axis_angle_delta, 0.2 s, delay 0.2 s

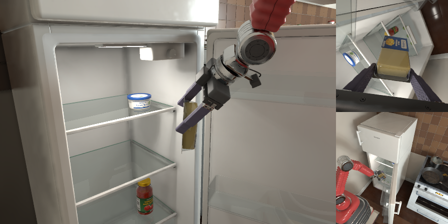R 603 -126 839, 69 12 -71, -62 61 -49, 92. Camera 119 317 1033, 75 -61 -27, -63 -77 -2

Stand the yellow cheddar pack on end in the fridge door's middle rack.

position: -4.4 -2.2 -2.5; rotation: 0.61 -0.09 -0.79 23.5; gripper: 8.0
